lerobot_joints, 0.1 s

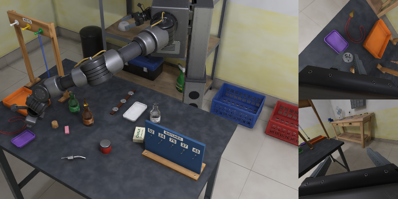R joints -34 23 45 132 -50 -2 -134, 365 -403 172, 90 34 -26, 35 -94 0, 110. L joints 88 55 -117 59 -31 25 -70, 660 535 113, 46 -28 -84, -3 -95 31, 31. Torso joints 782. Base. Camera -1 1540 1141, 8 -76 -64, -99 -11 1
{"right_j1.pos": -34.4, "right_j2.pos": 23.1, "right_j3.pos": 45.3, "right_j4.pos": 132.4, "right_j5.pos": -50.5, "right_j6.pos": -1.6, "right_j7.pos": -133.6, "right_grip.pos": 100, "left_j1.pos": 87.6, "left_j2.pos": 55.3, "left_j3.pos": -117.1, "left_j4.pos": 58.8, "left_j5.pos": -31.3, "left_j6.pos": 24.5, "left_j7.pos": -69.6, "left_grip.pos": 28, "t1.pos": 782.0, "forward.pos": 0.0, "left.pos": 0.0, "turn_left.pos": 0.0}

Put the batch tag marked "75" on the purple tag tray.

{"right_j1.pos": -34.3, "right_j2.pos": 23.2, "right_j3.pos": 45.2, "right_j4.pos": 132.4, "right_j5.pos": -50.5, "right_j6.pos": -1.7, "right_j7.pos": -133.6, "right_grip.pos": 100, "left_j1.pos": 86.3, "left_j2.pos": 53.4, "left_j3.pos": -117.2, "left_j4.pos": 56.0, "left_j5.pos": -28.8, "left_j6.pos": 22.5, "left_j7.pos": -71.3, "left_grip.pos": 21, "t1.pos": 782.0, "forward.pos": 0.2, "left.pos": 0.0, "turn_left.pos": 0.0}
